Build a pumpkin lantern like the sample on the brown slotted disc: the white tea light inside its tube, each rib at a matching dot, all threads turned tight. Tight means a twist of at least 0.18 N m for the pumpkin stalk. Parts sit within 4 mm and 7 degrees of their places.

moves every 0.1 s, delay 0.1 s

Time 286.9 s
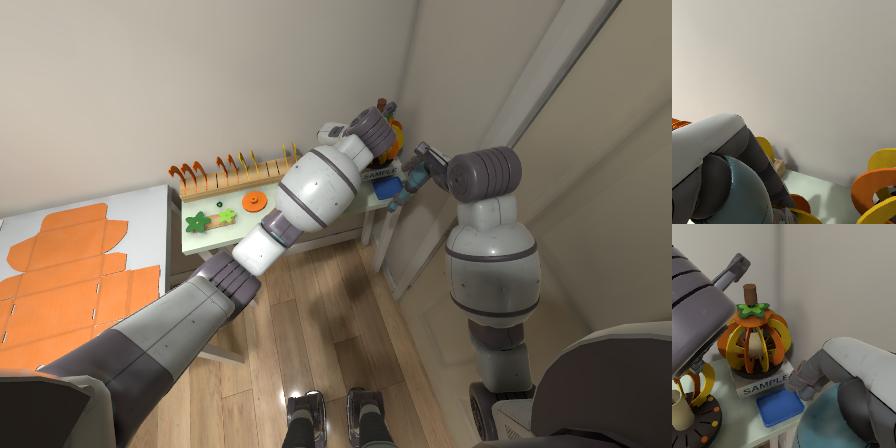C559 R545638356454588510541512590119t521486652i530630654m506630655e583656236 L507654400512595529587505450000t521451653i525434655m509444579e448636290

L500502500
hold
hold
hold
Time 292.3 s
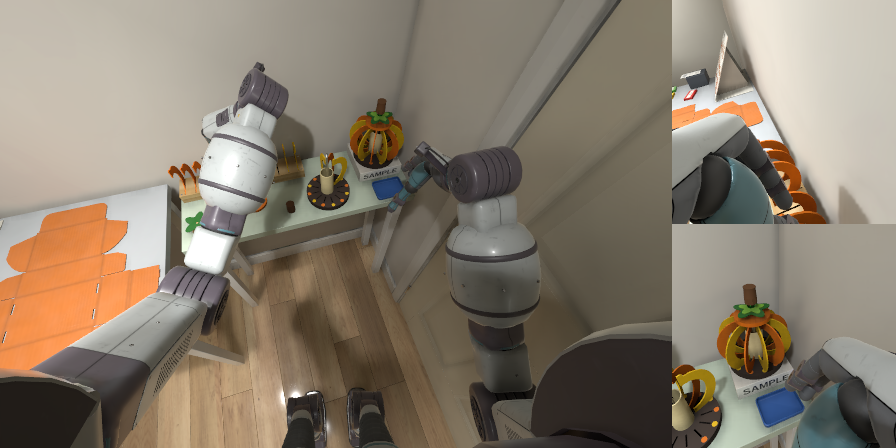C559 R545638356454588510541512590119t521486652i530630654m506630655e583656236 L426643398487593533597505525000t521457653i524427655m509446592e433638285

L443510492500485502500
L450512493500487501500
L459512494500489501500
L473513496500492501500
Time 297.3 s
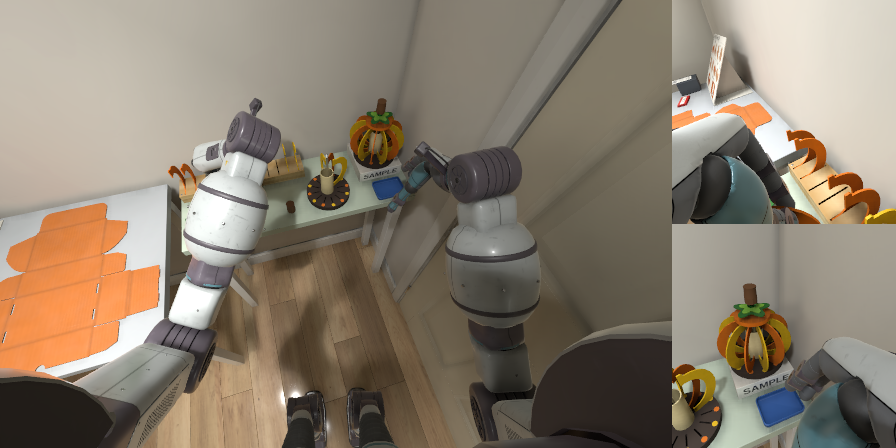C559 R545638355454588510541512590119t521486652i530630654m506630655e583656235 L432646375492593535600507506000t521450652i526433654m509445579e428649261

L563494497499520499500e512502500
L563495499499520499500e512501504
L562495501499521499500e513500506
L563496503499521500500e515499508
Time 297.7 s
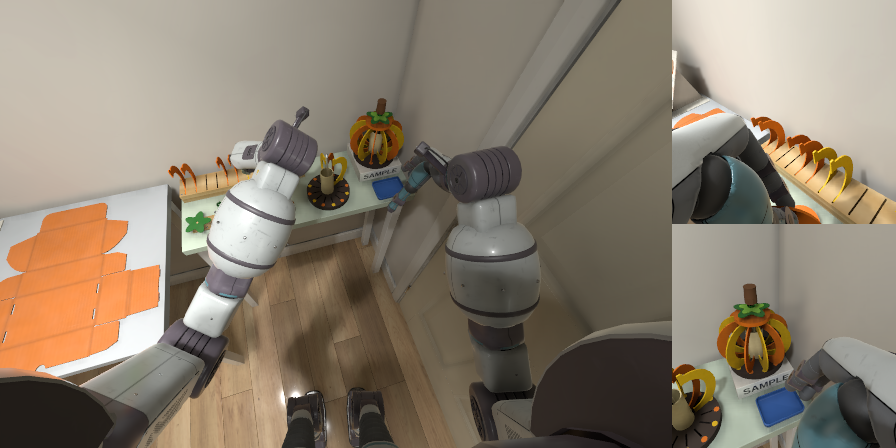C559 R545638356454588510541512590119t521486652i530630654m506630655e583656236 L458643373502594535597507477000t522450653i526433654m509445579e433650261

L563496506499521499500e516497511
L563498509499520499500e516496513
L562501512499520499500e517496515
L561503517500521499500e517494517
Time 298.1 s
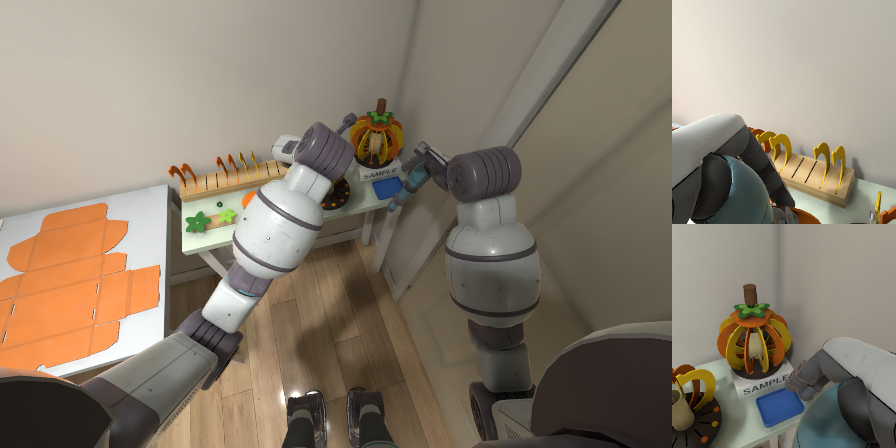C559 R545638356454588510541512590119t521486652i530630654m506630655e583656236 L485642375511594531586506449000t522450653i526433654m509445579e440650265

L558507523500521499500e515493519
L553510529500520499500e514490521
L543515533500518499500e509490521
L530517534500517499500e495487524
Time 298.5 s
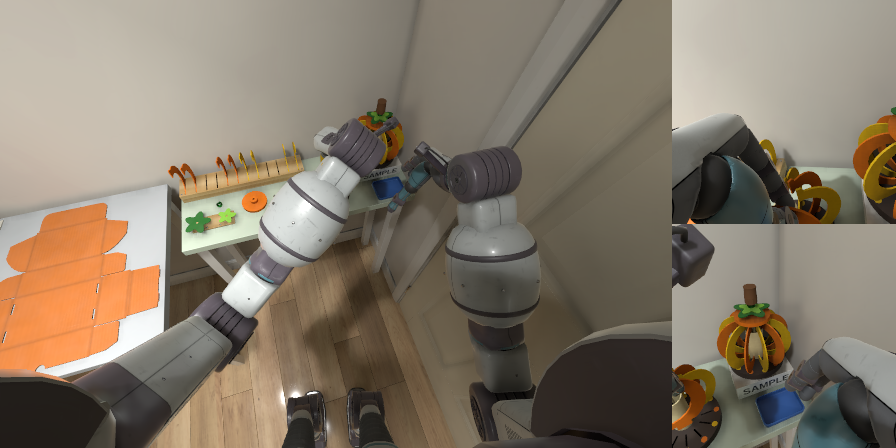C559 R545638355454588510541512590119t521486652i530630654m506630655e583656236 L510644383519595525568506427000t522450653i526433654m509445579e447646273

L510520526500514499500e476487520
L492516518500510499500e467490512
L482511507500506499500e465492505
L481507500t504485494i502515494e466493503
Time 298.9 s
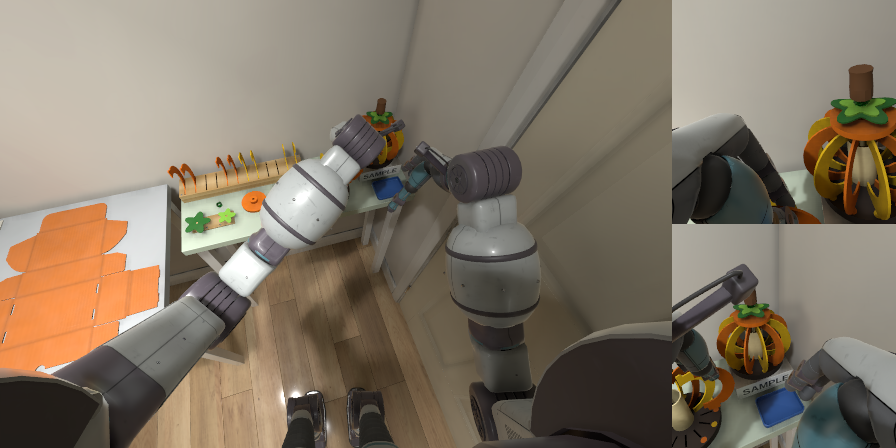C559 R545638356454588510541512590119t521486652i530630654m506630655e583656235 L516651393523595520552506415000t522450653i526433654m509445579e441641281

L488503499501501499500e476495502
L495505499
L499506500
L499503501
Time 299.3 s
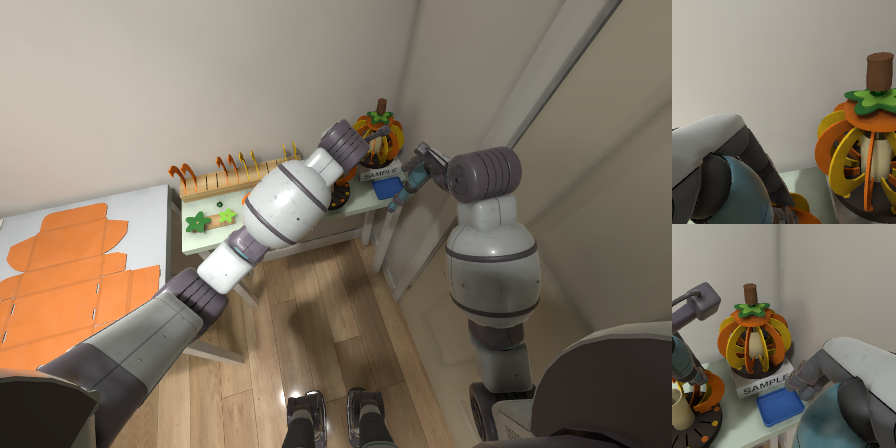C559 R546638355454588510541512590119t521486652i530630654m506630655e583656235 L511654393524595520550506413000t522450652i525433654m509445579e431640282

L499503500
hold
hold
L500501500
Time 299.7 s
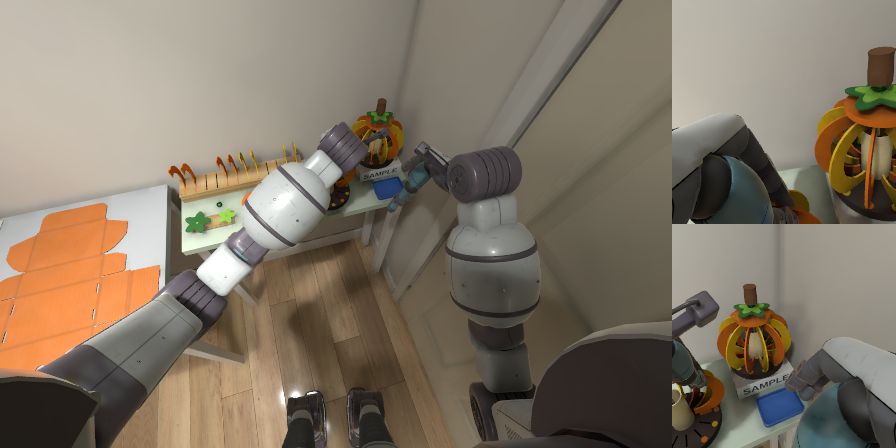C559 R546638355454588510541512590119t521486652i530630654m506630655e583656236 L511655393525595520550505413000t522450652i525433654m509445579e431640281

hold
hold
hold
L500499501
L500499502
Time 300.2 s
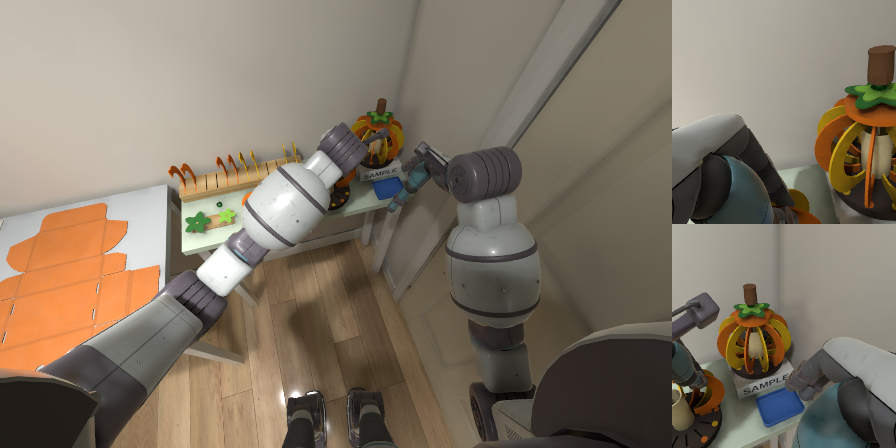C559 R545638355454588510541512590119t521486652i530630654m506630655e583656236 L511655393525595520550506413000t522450652i525433654m509445579e431640281

L500499503
hold
L500501501
L500503499
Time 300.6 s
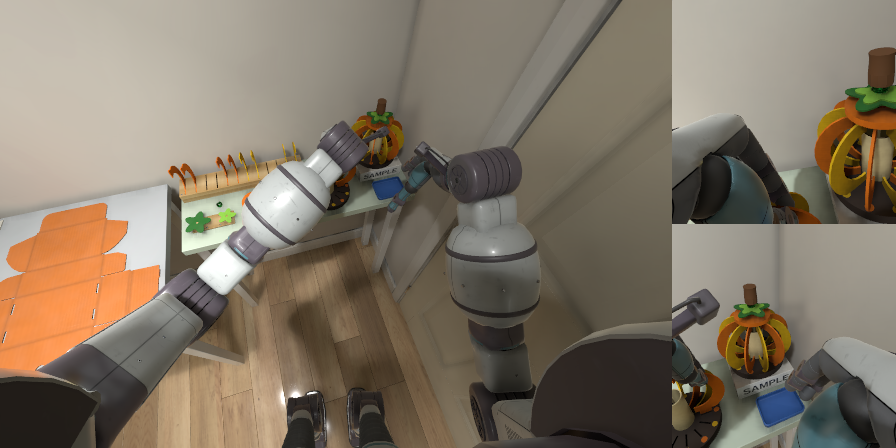C559 R545638355454588510541512590119t521486652i530630654m506630655e583656236 L511655394525595520550505413000t522450652i525433654m509445579e431640282

L499504499
L498504499500500499500
L498504499501500498500
L497505499501501497500
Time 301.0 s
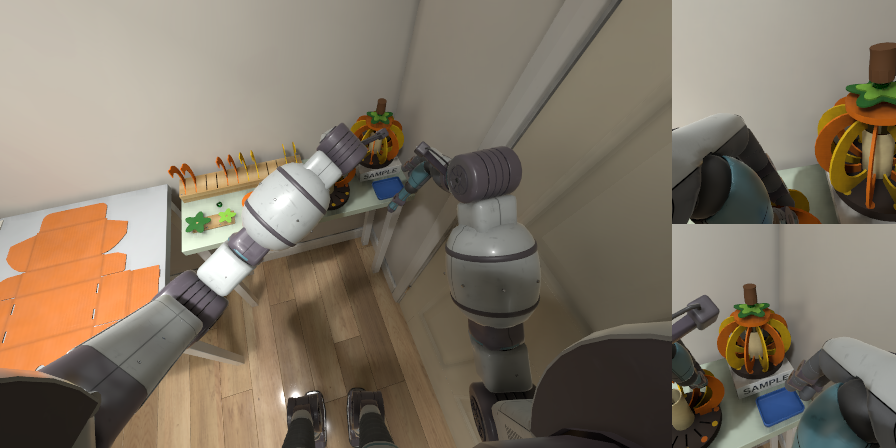C559 R545638355454588510541512590119t521486652i530630654m506630655e583656236 L511656394525595520550505413000t522450652i525433654m509445579e431640281

L496505498501501496500
L496504498501500497500
L498504499t504486495i502514495
L500502500t502493498i501507498
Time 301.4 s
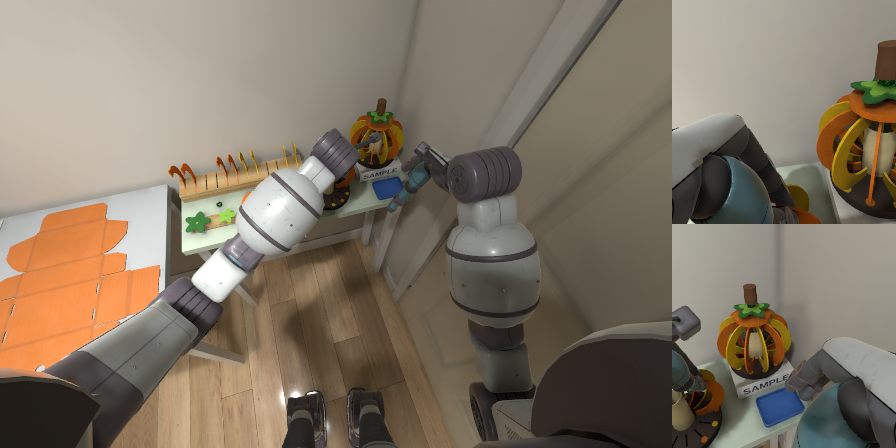C559 R546638355454588510541512590119t521486652i530630654m506630655e583656236 L510658393529593521549504413000t522450652i525433654m509445579e429642278

Lt500501500i501500500
Li500500499
Li500499500
Lt500500499
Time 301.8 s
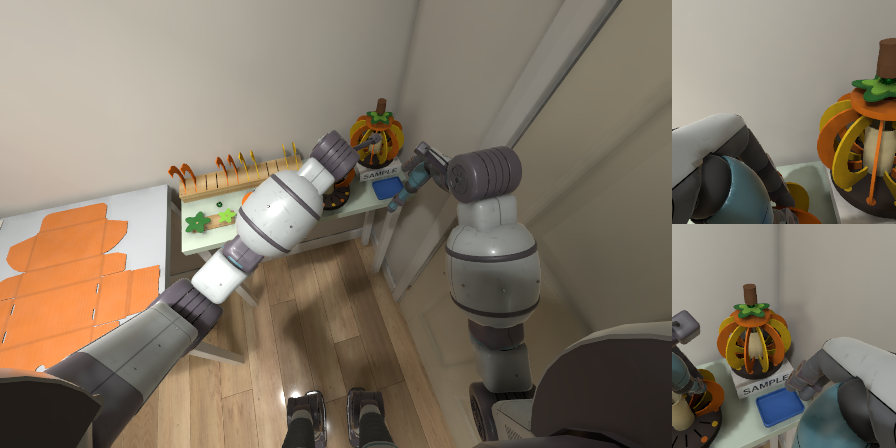C559 R545638356454588510541512590119t521486652i530630654m506630655e583656236 L510659393529593521550504413000t522452653i525431655m509445579e429642277

Lt501501500i500499500
Lt501502500i500498500
Li499498499
Lt500501500i500499500
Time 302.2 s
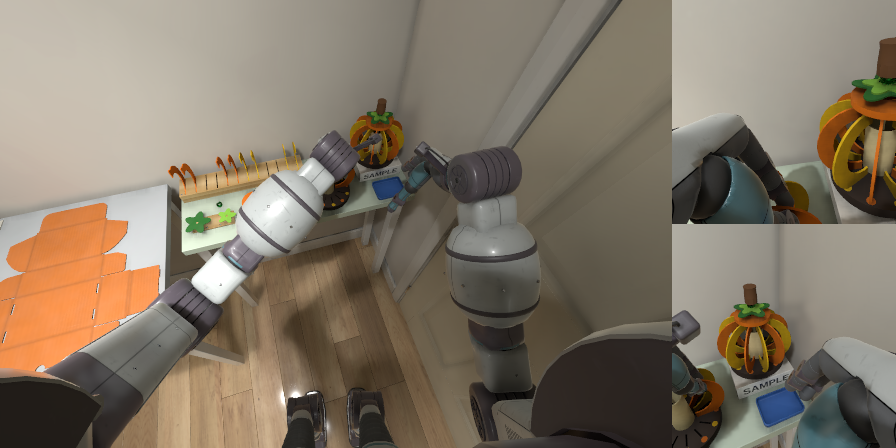C559 R545638355454588510541512590119t521486652i530630654m506630655e583656236 L510659393529593521550504413000t522453652i525429655m509445579e429642277

Lt499502500i499499500m500501506
Lt499503501m500501505
Li499499501m500501510
hold
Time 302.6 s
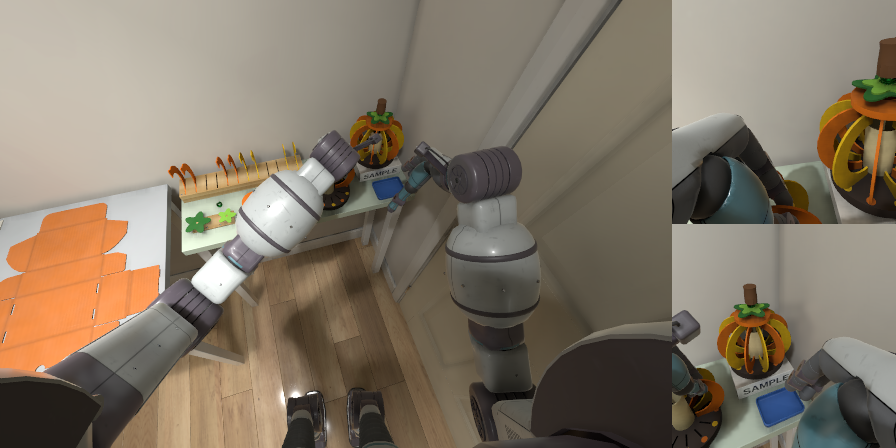C559 R545638355454588510541512590119t521486652i530630654m506630655e583656236 L510659393529593521550504413000t522456653i524428654m509446584e429642277

L501492500i500499500m500499505
L503480501m499499504e501495509
L503466504500494500500e511492516
L502456507500485500500e526491521
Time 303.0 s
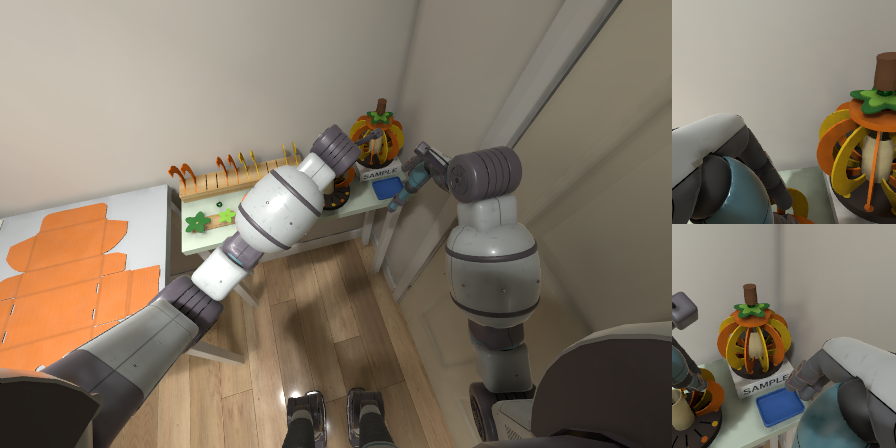C559 R546638356454588510541512590119t521486652i530630654m506630655e583656236 L510653393529593522550505414000t521457653i524427655m508445591e429641279

L494458514500478500500e532490524
L481468523500475501500e528488525
L465482527500473501500e520488521
L455491524500471501500e513490516
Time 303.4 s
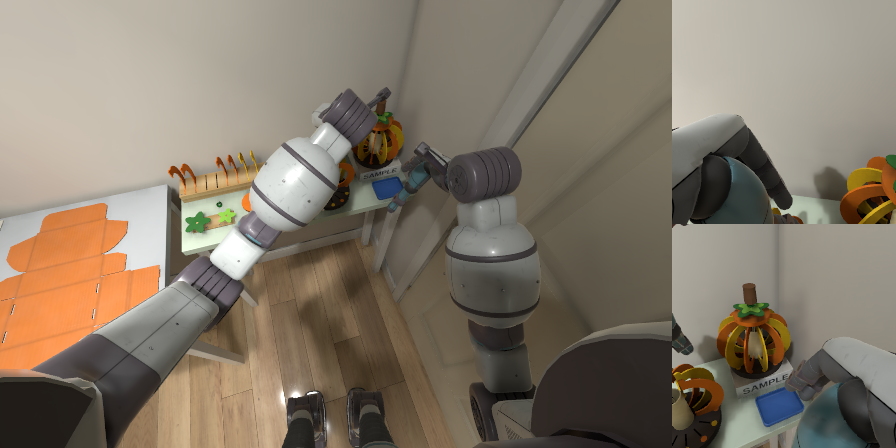C559 R545638355454588510541512590119t521486652i530630654m506630655e582656236 L505638401522593530574504433000t521457653i524427655m508445592e439637288

L447497515500470501500e507493510
L444498506500471501500e503496505
L443498499500471502500e500497503
L444502495500470502500e499498502
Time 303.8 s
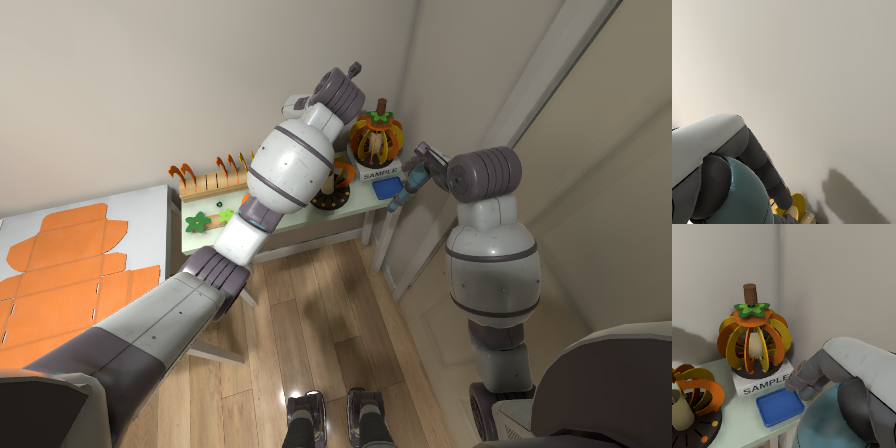C559 R545638356454588510541512590119t521486652i530630654m506630655e583656236 L483636406508593536595504468000t521457653i524427655m508445592e443634292

L444508495500470502500e506502499
L444511497500470502500e524506494
L446516499500471502500e536506494
L449521500499471502500e535501499
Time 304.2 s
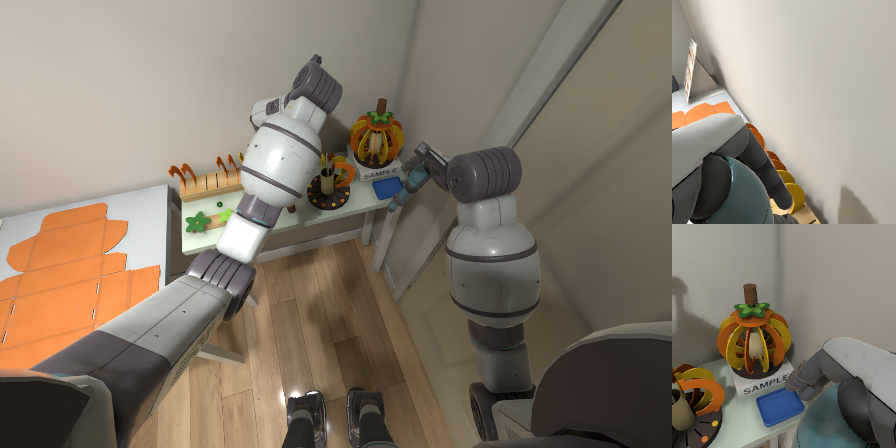C559 R546638356454588510541512590119t521486652i530630654m506630655e583656236 L459639405492593536599505510000t521457653i524427655m508445592e446635291

L455523501499474502500e526496505
L463522502500478502500e518493508
L474520502500484502500
L486518501500490501500
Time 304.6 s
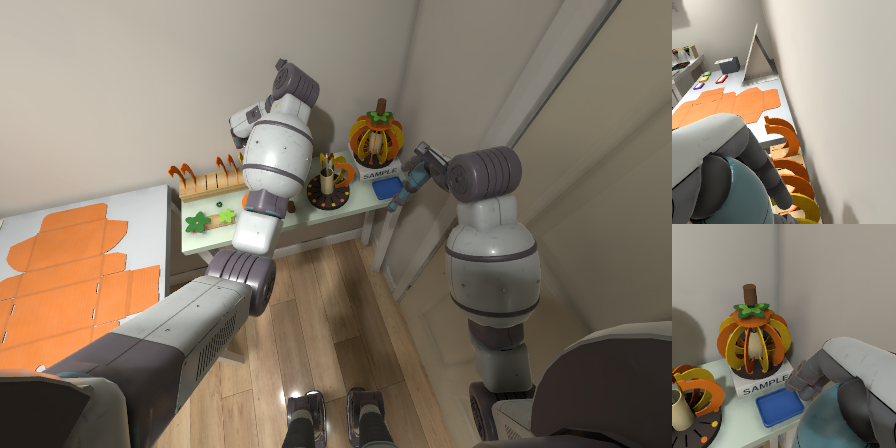C559 R545638356454588510541512590119t521486652i530630654m506630655e583656236 L441648405480593530590506542000t521457653i524427655m508445592e457634292

L494513500500494501500
hold
hold
hold
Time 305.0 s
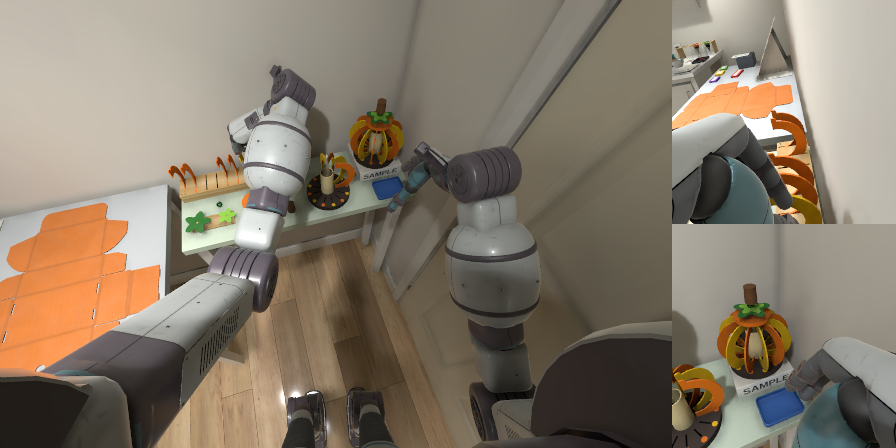C559 R545638356454588510541512590119t521486652i530630654m506630655e583656236 L438652405477593529587507549000t521457653i524427655m508445592e459633294

L500501500
L500505501e494500500
L500510501499500501500e490500501
L499513501e490501500
L500514500e492502499
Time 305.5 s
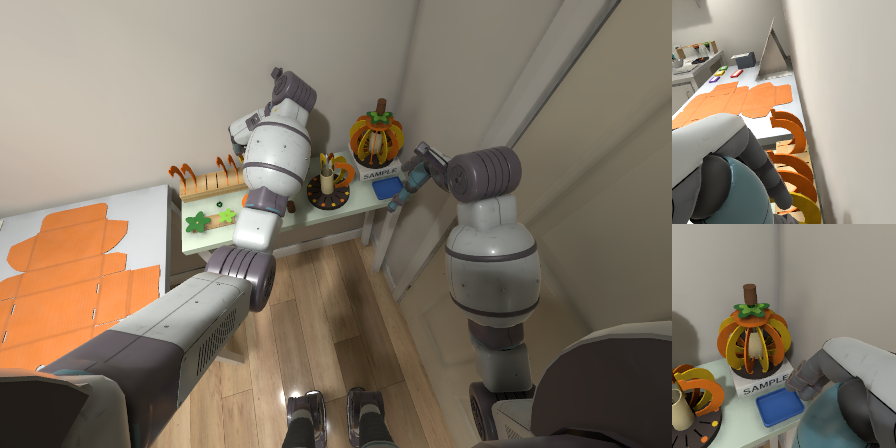C559 R545638356454588510541512590119t521486652i530630654m506630655e583656236 L438654406476593528587508549000t521457653i524427655m508445592e457633294

L500510500e492501499
L500506500e493500499
Le495500500
hold
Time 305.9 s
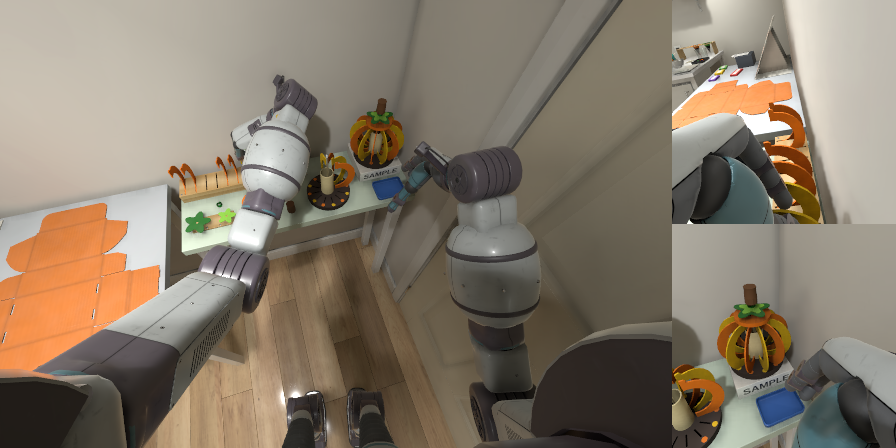C559 R545638355454588510541512590119t521486652i530630654m506630655e583656236 L438658405475593528587508549000t521457653i524427655m508445592e454633294

hold
Lt500497500i500501500
Lt500494500i500504501
hold
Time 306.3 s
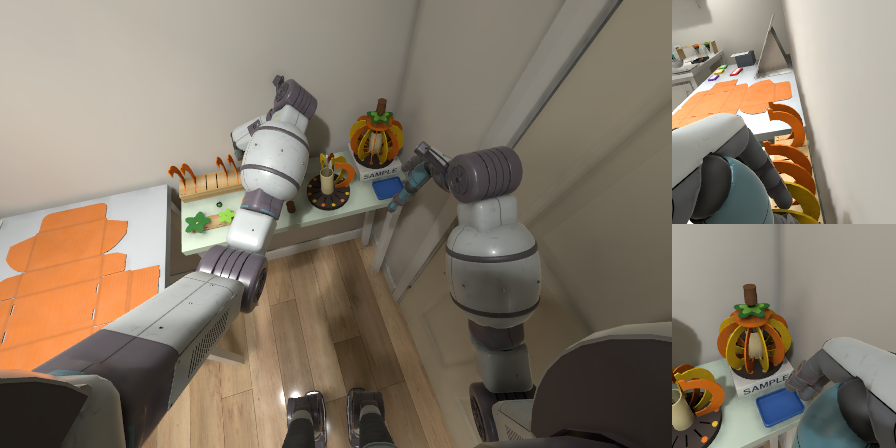C559 R546638355454588510541512590119t521486652i530630654m506630655e583656236 L438658405476593528587508549000t521456653i524427655m508445592e453633294

Lt500494500i501505500
L500499500t500499499i501505499
L500494500t500493497i501509497m500501499e505500499
L500488500t501487495i502515495m501500496e510499499
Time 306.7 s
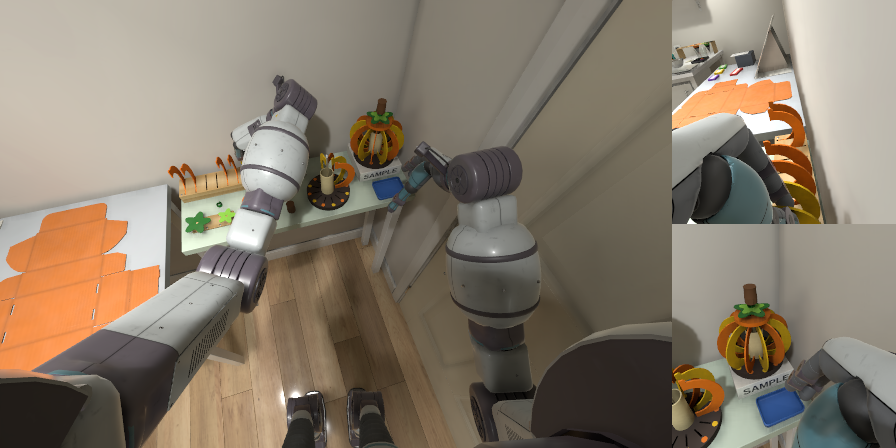C559 R546638355454588510541512590119t521486652i530630654m506630655e583656235 L438658405476593528587508549000t522451654i525431656m508445592e453633294

L500482500t502482493i503518493e514498500
L500480500m500500496e515498501
L501484500m500500496e512498501
L500489500m500500496e508499501
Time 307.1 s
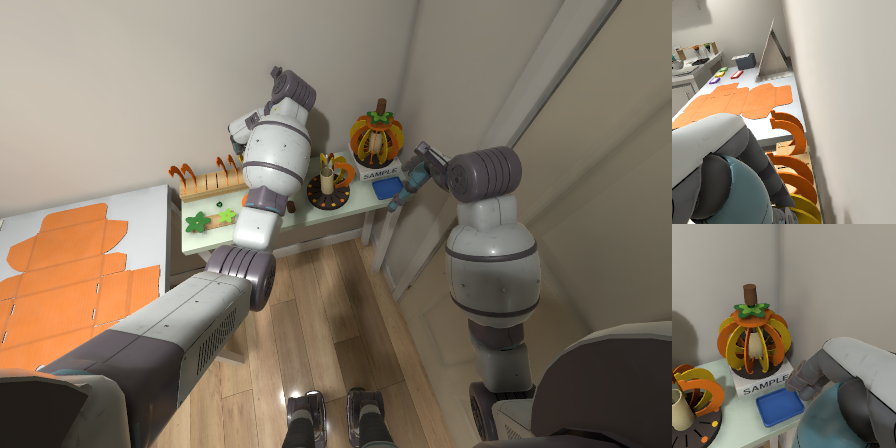C559 R545638356454588510541512590119t521486652i530630654m506630655e583656236 L438652405476593528587508549000t521450653i525433655m509445588e458633294

L500494501m500500496e504499500
L500499500
Lm500500496
hold
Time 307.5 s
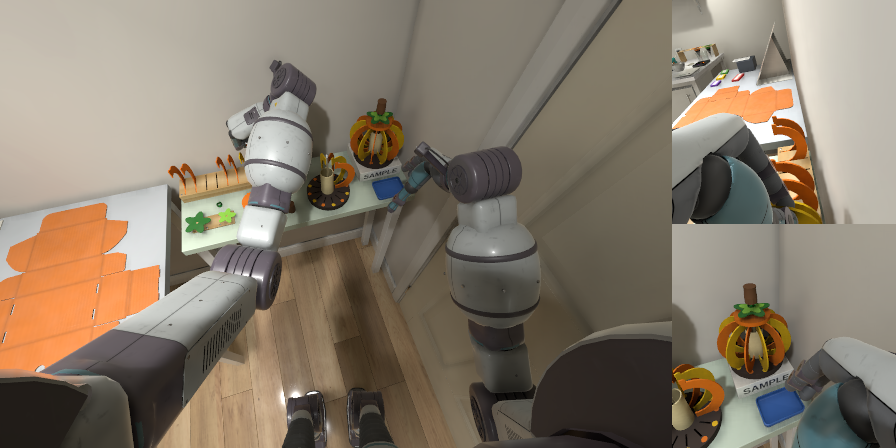C559 R545638355454588510541512590119t521486652i530630654m506630655e583656235 L438649405476593528587508549000t521450653i525433655m509445584e460632295

L501500499500501500500m500500496
L507500495500506500500e493508490
L516499489500513500500e484515482
L525499482500520500500e478521473
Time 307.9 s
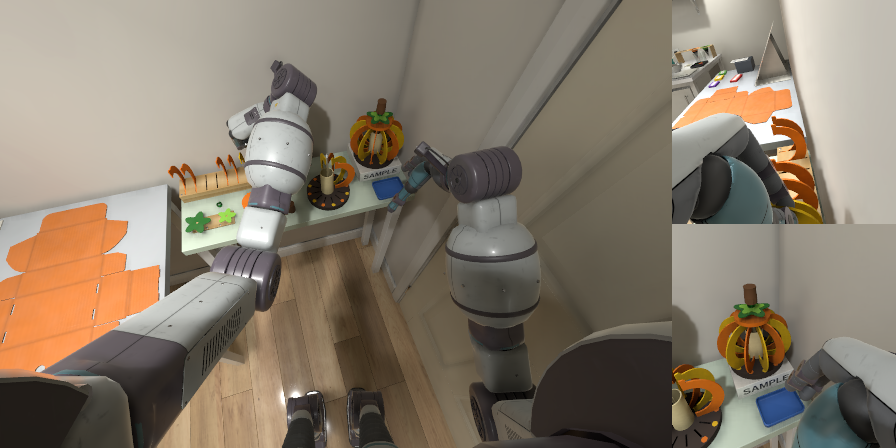C559 R545638355454588510541512590119t521486652i530630654m506630655e583656235 L440649405477593529588508546000t521450653i525433655m509445579e459633293

L532498478500525500500e479523467
L537498476500528500500e483523464
L538496475499530500500e484521465
L538495476499530500500e476516470
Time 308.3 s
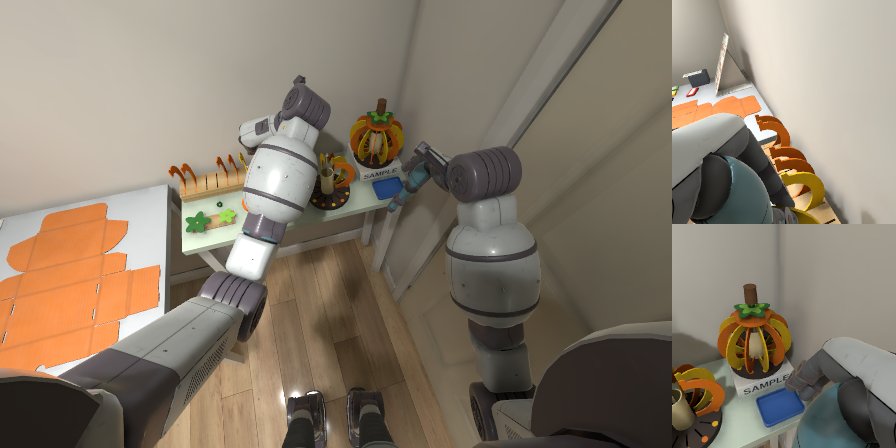C559 R546638356454588510541512590119t521486652i530630654m506630655e583656236 L452648397487593535599509514000t521450653i525433655m509445579e451642281

L537493477499530500500e473511475
L536490478499529499500e475508478
L537488478499530499500e479507481
L538485481499530500500e480505486
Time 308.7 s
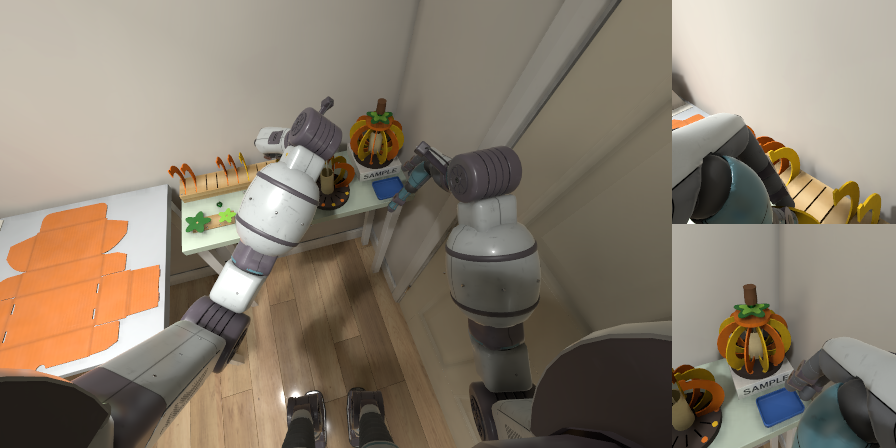C559 R546638356454588510541512590119t521486652i530630654m506630655e583656236 L468645387501593536596510472000t521450653i525433655m509445579e442648270

L538485484499530500500e482502492
L540485489500530499500e484499497
L541490493500530499500e483496502
L543498498500530499500t504483494m500499500e479492509
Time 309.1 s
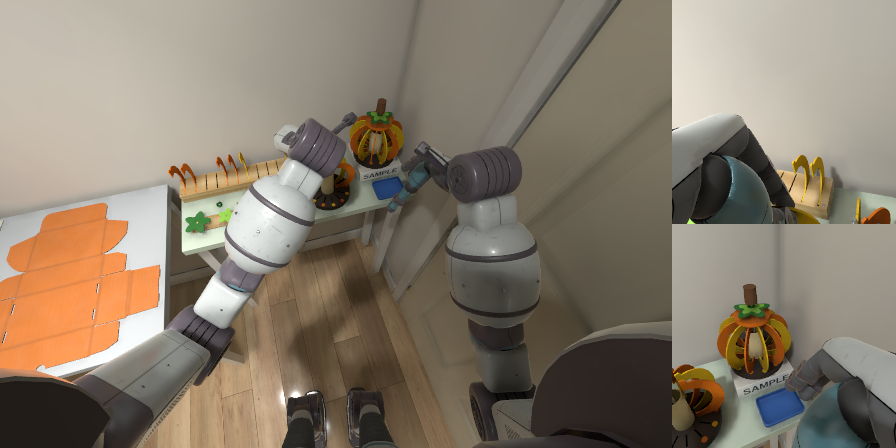C559 R545638356454588510541512590119t521486652i530630654m506630655e583656236 L485639380515594532575510435000t521450653i525433655m509445579e434648266

L543505503499530500500e480491511
L541513507499530500500e484492510
L539517509500529499500e486492509
L535521510500527498500e486492509
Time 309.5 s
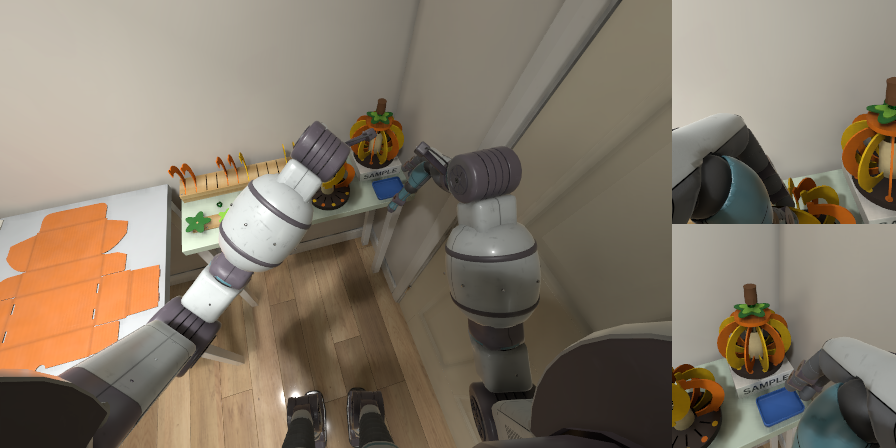C559 R546638356454588510541512590119t521486652i530630654m506630655e583656236 L503641380525594522542510410000t522450653i525433655m509444579e427645270

L528520512500525498500
L514519512500521499500
L500517512500517499500
L490511510500510499500
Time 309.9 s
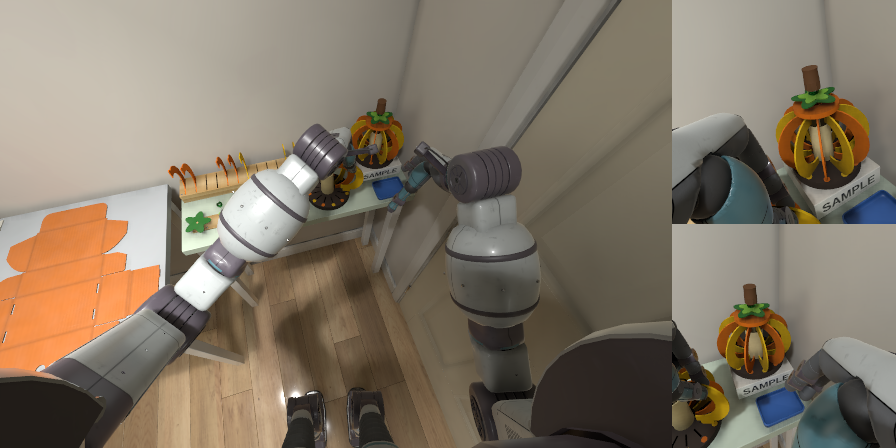C559 R545638356454588510541512590119t521486652i530630654m506630655e583656236 L515649383531594512508510401000t522450653i525433655m509444579e422642275

L485506507
L489503504501501499500
L495504502
L499504501
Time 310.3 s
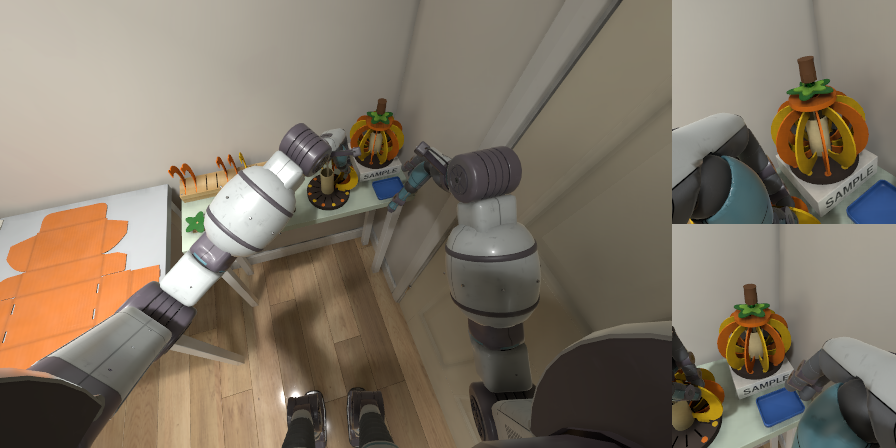C559 R546638356454588510541512590119t521486652i530630654m506630655e583656236 L511653386532594509499510401000t522450653i525433655m509444579e416640275

L499504501
L499503501
L499502500
hold
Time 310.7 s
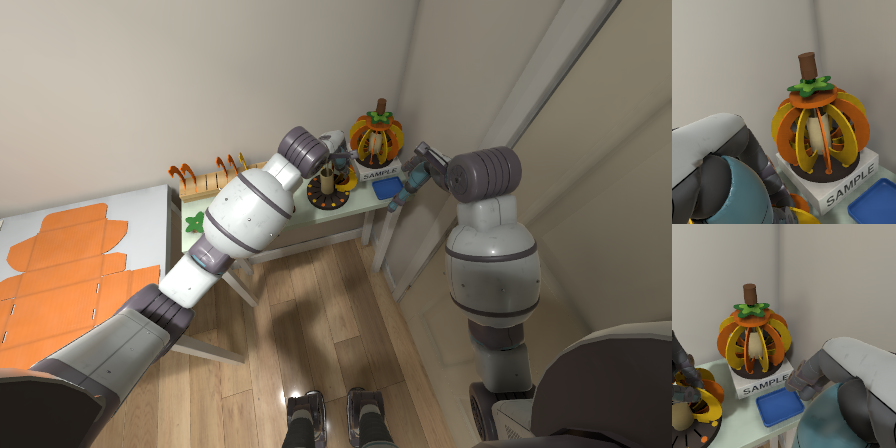C559 R545638356454588510541512590119t521486652i530630654m506630655e583656236 L511654386532594509499510401000t522450653i525433655m509444579e416640274

L500501500
hold
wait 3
L501500500
L501501500
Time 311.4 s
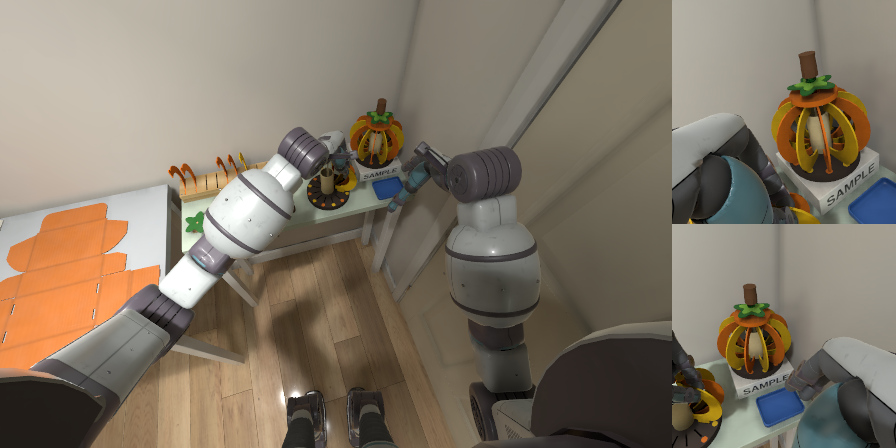C559 R545638356454588510541512590119t521486652i530630654m506630655e583656236 L511655387532594509499510401000t522450653i525433655m509444579e416640274

hold
L500502500
L500503500
L499505500500500499500
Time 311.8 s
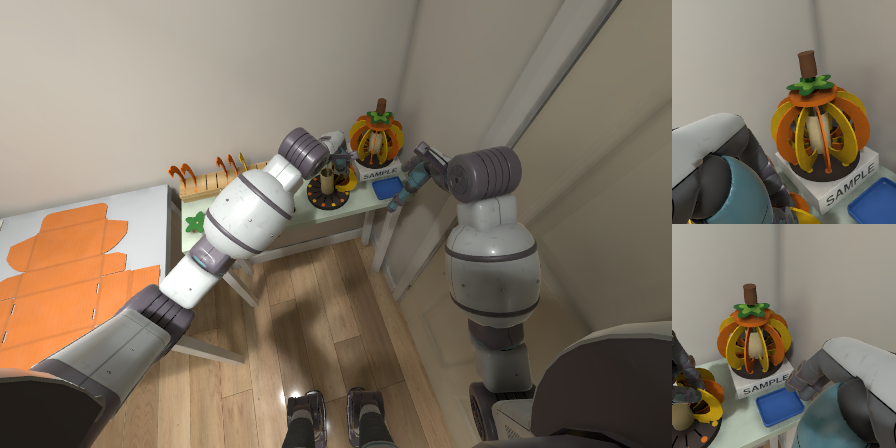C559 R545638356454588510541512590119t521486652i530630654m506630655e583656236 L511655387532594509499510401000t522450653i525433655m509444579e416640274

L498505500499500498500
L496505501499500497500
L496504501499500497500
L496505500499500497500
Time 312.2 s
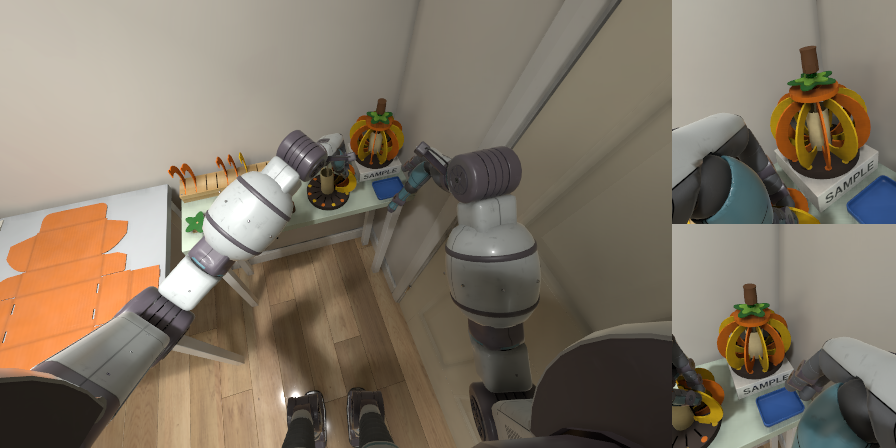C559 R545638356454588510541512590119t521486652i530630654m506630655e583656236 L510657387535593508499510400000t522450653i525433655m509444579e415641273

L498504500
L499503500t503489496i502511496
Lt500497499i500503499
Lt500501500i500499500
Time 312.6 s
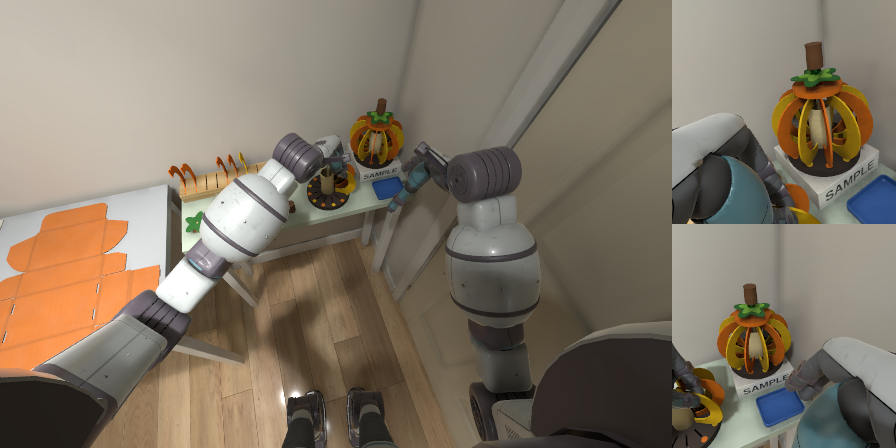C559 R546638356454588510541512590119t521486652i530630654m506630655e583656236 L509659387537592508499509400000t522450653i525433655m509444579e415641272

hold
Lt500501500i500499500
hold
Lt500504500i499497500
Li499496499
hold
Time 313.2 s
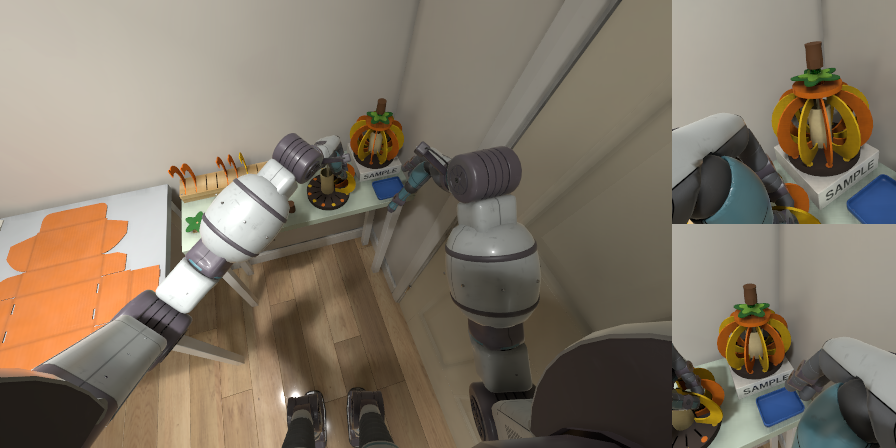C559 R545638356454588510541512590119t521486652i530630654m506630655e583656236 L509659387537593508499509400000t521453653i524430655m509444579e414641272

Li500498500m500502504
Lm500503506
Lt500501500m500500507
Lm500500505
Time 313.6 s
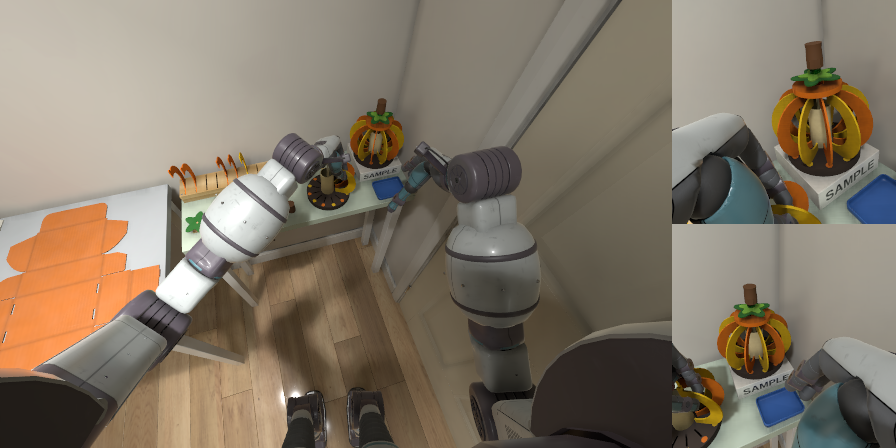C559 R545638356454588510541512590119t521486652i530630654m506630655e583656236 L509659387537593508499509400000t521456653i524427655m509446582e414641272

hold
Lm500500503
L500496500m500500503
L502484499
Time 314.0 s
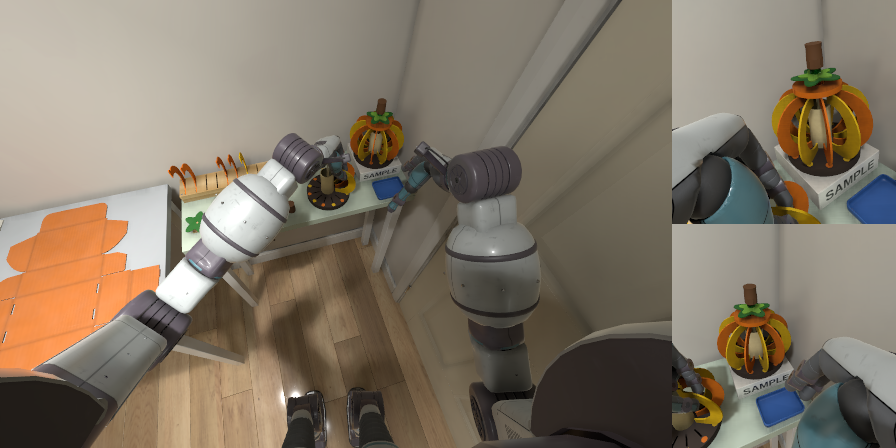C559 R545638356454588510541512590119t521486652i530630654m506630655e583656236 L509659387537593508499509400000t521457653i524427655m509446588e414641272

L504470499m500500503e500493512
L503457499500498500500m500499503e501491517
L496454499500494500500m500499503
L481463500499487500500
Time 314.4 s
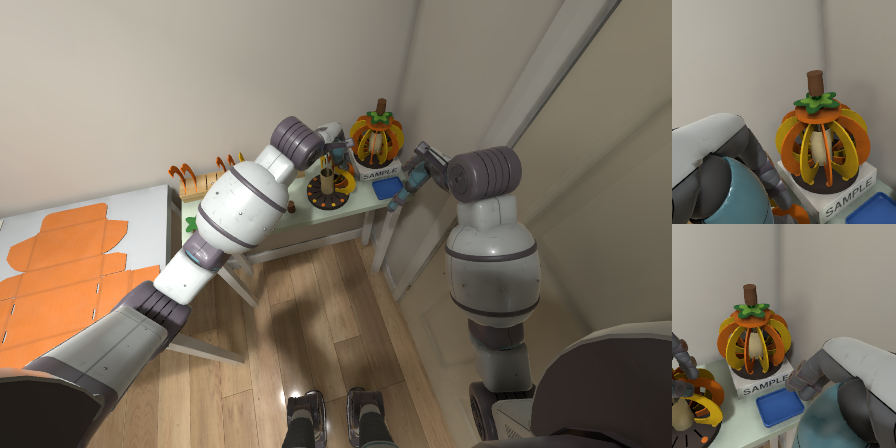C559 R545638356454588510541512590119t521486652i530630654m506630655e583656236 L510645386537592509501509400000t521457653i524427655m509446592e415639276

L465475501499480500500
L450489502499474501500
L442498503500471501500e496507485
L438503504500470501500e495506485
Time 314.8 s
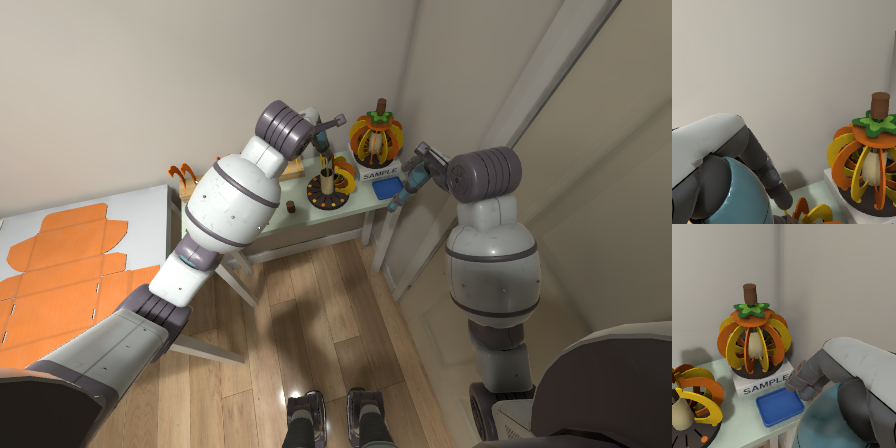C559 R545638356454588510541512590119t521486652i530630654m506630655e583656236 L494636387533592519531508405000t521457653i524427655m509445593e415640275

L438505505500469501500e498506487
L438506505499469501500e501505490
L438507504499469501500e502504493
L438506504500469501500e503503496
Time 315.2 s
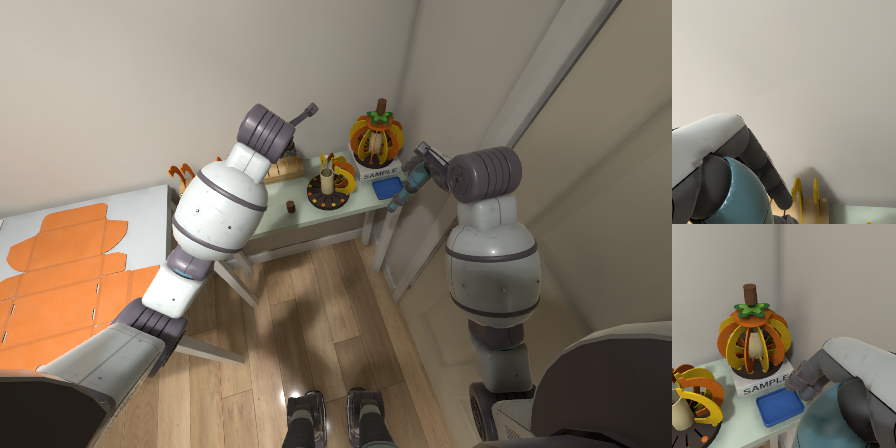C559 R545638356454588510541512590119t521486652i530630654m506630655e583656236 L468638390523592531568507427000t521457653i524427655m509445593e414642269

L438507504499470502500e504502500
L438508504499470502500e505500504
L439507505499469501500e505498507
L439508505500469501500e506497509
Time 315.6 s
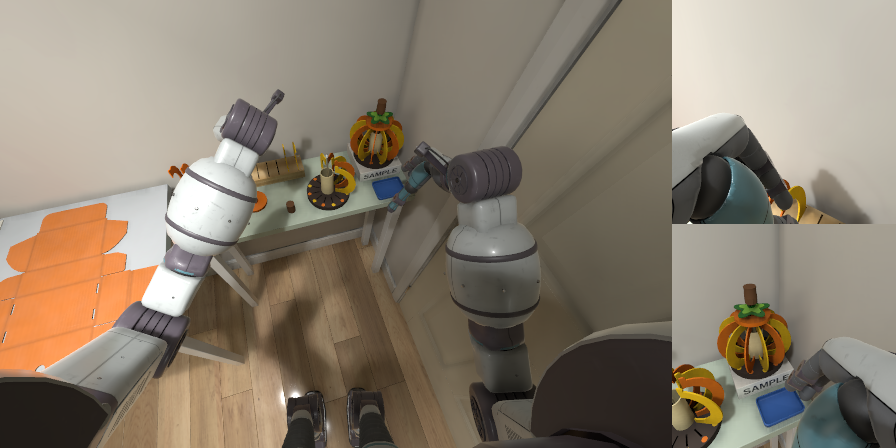C559 R546638356454588510541512590119t521486652i530630654m506630655e583656236 L441640391508593537592507462000t521457653i524427655m509445593e415643268

L439508504500469501500e505496512
L438510503499469501500e504495514
L438509502499469501500e505493517
L440509501499470501500e516495517
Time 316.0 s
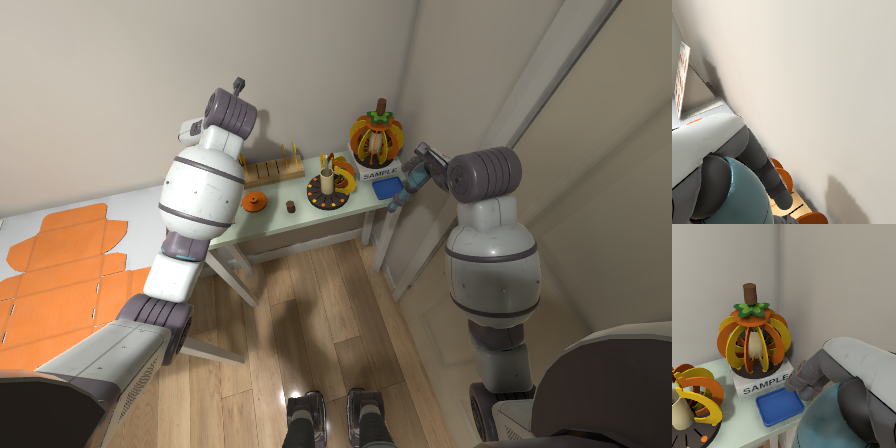C559 R545638355454588510541512590119t521486652i530630654m506630655e583656235 L415643393493593537600506505000t521457653i524427655m509445593e417641272

L445511500499472501500e519496517
L454513498499476501500
L464514497499481502500
L477514498500487502500
